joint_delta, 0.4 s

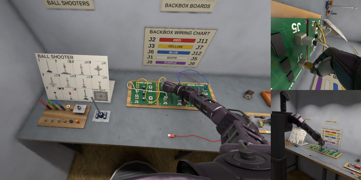R joints 27 45 -46 60 -35 21 15, 578 -307 887, 81 -19 -55, 23 97 1, 1, tips 12 29 105, 13 47 105, 6 36 63, -8 34 55, -18 32 50. Torso joints 814. Base. Camera 121 -16 1526, 58 -11 -81, -19 -98 0

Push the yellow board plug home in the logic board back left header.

R497486517463503525477499t501504498i501493498m500500500r500500500l500500501 B500500500
